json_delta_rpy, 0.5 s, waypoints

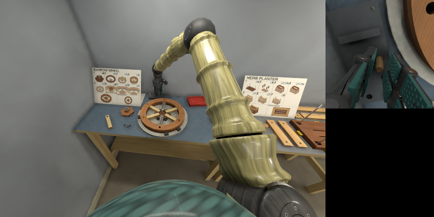R 916 -348 41, 0 0 -100, -49 87 0, 22. Base. Head -24 43. Camera 126 -35 646, 67 -30 -68, -41 -91 0

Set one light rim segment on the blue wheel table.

{"arm": {"position": {"x": -13.3, "y": -5.6, "z": 47.1}, "rotation": {"roll": -0.1, "pitch": -0.1, "yaw": 0.1}}, "head": {"pan": 0.3, "tilt": -0.1}}
